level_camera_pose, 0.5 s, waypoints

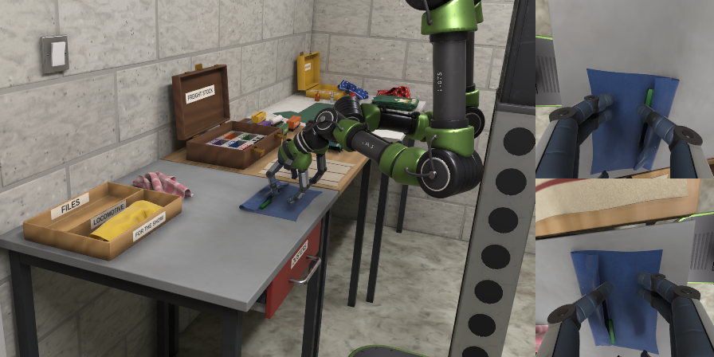R 130 529 1559, -20 98 8, 91 21 -36, 31, tips 0 -24 146, 12 24 146, -12 23 147. L 70 529 1407, -19 98 8, -91 -21 35, 31, tips 0 25 145, 12 -23 146, -12 -23 146. Base. Camera 1381, 2 33 94, 100 -5 0
R533632640480598508591521464031t500500500i500500500m500500500 L518632602481598508409479535031t500500500i500500500m500500500 B500500500

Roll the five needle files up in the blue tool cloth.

R537641638501600500593499462031 L522641600501600500406501535031
